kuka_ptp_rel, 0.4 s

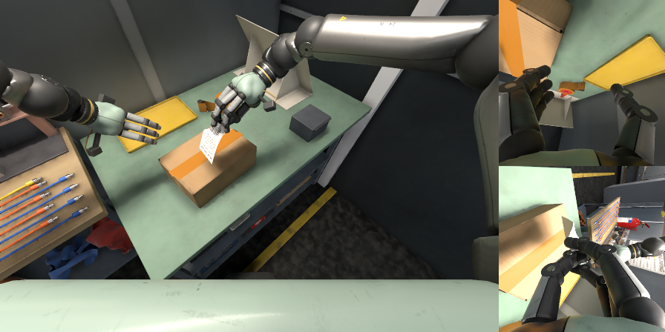R joints 105 22 -112 83 -25 61 61, 515 79 260, -46 71 -54, -30 44 84, 0, tips 0 0 144, 23 -15 138, 0 10 150, -23 -16 137. L joints 123 76 -120 119 -57 -1 24, 551 331 193, 47 -25 -85, 34 94 -8, 92, tips 0 56 145, 23 -54 146, 0 -54 146, -23 -54 147. Torso joints 704. Base. Head 0 55. Camera 127 2 619, 57 0 -82, 0 -100 0

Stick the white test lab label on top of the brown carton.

R: PTP_REL {A1 -0.78, A2 -11.27, A3 -2.14, A4 -8.69, A5 0.31, A6 6.88, A7 -4.02}
L: PTP_REL {A1 0.06, A2 -0.21, A3 0.07, A4 0.23, A5 -0.12, A6 -0.16, A7 0.38}
L: GRIP(92.8)
